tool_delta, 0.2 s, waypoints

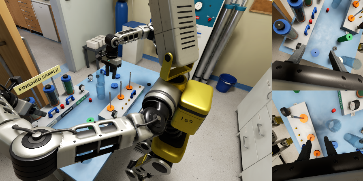R -114 500 696, -6 99 -11, -84 1 54, 38. L -391 492 389, 15 88 45, 95 0 -31, 72. Base. Camera 717, 5 66 75, 100 -8 0

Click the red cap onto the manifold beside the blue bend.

R532541520499497502500 L500500500500500500500 B500500500
